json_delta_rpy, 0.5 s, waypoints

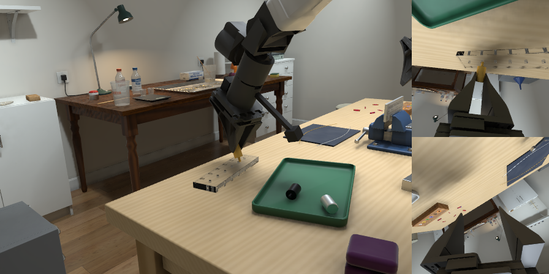R 296 -300 967, 70 6 -71, 23 93 30, 75. L 479 235 896, 54 -9 -84, 16 99 0, 17. Camera 42 768 1115, 68 -68 -27, -72 -69 -5

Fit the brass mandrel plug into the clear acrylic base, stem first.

{"left": {"position": {"x": 6.2, "y": -1.8, "z": -2.6}, "rotation": {"roll": -0.2, "pitch": 0.2, "yaw": 0.2}, "grip": 0.09}}
